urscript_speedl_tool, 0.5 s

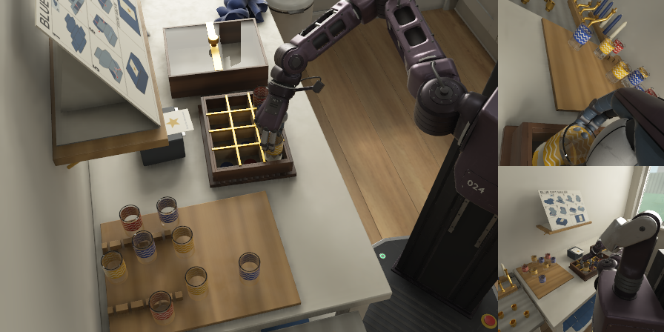R 63 1008 862, 0 100 0, -47 0 -88, 38, tips 13 13 104, 20 64 105, 5 64 105, -8 35 47, -18 35 43. Base. Camera 1102, 0 79 61, 100 0 0

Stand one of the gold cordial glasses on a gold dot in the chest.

speedl(in_tool([0.001, 0.001, 0.035, 0.00, 0.00, 0.00]), a=5)
rq_move(180)
set_thumb([-0.002, -0.026, 0.005])
set_index([0.002, 0.012, 0.003])
set_middle([0.000, 0.015, 0.004])
set_ring([0.000, 0.000, 0.000])
set_little([0.000, 0.000, 0.000])
set_base([0.000, 0.000, 0.000])
